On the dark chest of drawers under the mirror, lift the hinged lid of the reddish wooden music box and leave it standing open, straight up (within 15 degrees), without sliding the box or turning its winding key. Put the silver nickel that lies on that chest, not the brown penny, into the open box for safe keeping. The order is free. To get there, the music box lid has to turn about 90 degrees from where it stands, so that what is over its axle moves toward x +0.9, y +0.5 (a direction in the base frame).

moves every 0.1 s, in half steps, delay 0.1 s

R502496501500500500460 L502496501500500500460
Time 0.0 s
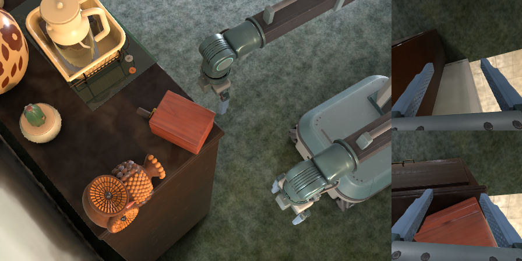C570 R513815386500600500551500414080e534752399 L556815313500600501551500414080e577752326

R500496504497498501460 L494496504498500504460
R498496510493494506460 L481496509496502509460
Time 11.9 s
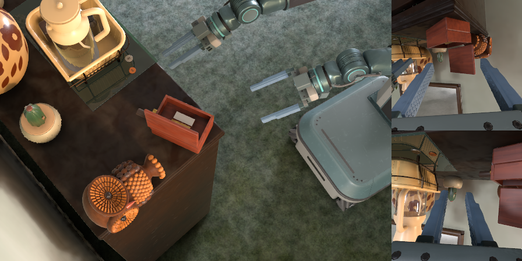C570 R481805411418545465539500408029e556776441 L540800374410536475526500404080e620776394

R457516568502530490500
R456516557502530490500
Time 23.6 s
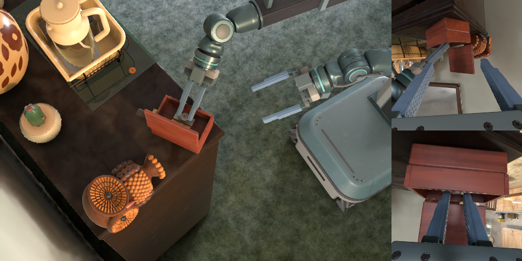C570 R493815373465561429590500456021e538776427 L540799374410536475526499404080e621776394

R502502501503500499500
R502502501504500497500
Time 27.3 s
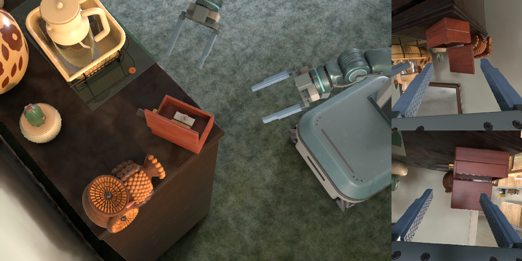C570 R493801407459538417590500456080e543776462 L540799374410536475526499404080e621776394

hold
hold
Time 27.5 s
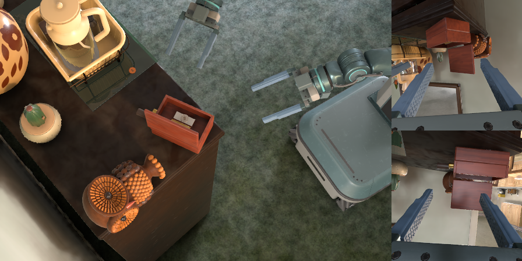C570 R493801407459538417590500456080e543776462 L540799374410536475526499404080e621776394

hold
hold
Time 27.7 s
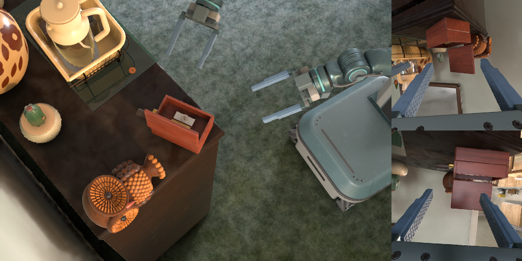C570 R493801407459539417590500456080e543776462 L540799374410536475526499404080e621776394

hold
hold
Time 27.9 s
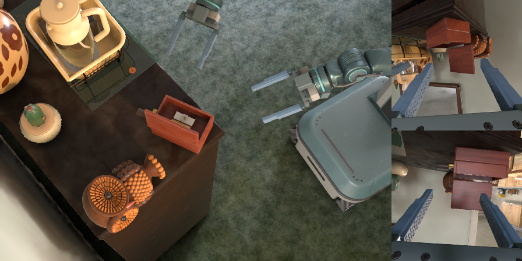C570 R493801407459539417590500456080e543776462 L540799374410536475526499404080e621776394

done
